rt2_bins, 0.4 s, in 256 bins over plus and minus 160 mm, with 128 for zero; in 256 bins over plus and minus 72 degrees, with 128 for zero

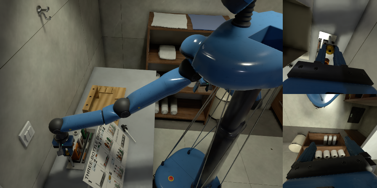R 250 -230 959, 24 -2 -97, 45 89 9, 94. L 359 783 985, 0 0 -100, 64 77 0, 27. Base. Camera -352 888 1979, 56 -49 -67, -64 -77 2

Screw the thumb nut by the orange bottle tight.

0 128 128 128 128 128 128 0 128 128 128 128 128 44 217 128 128 128
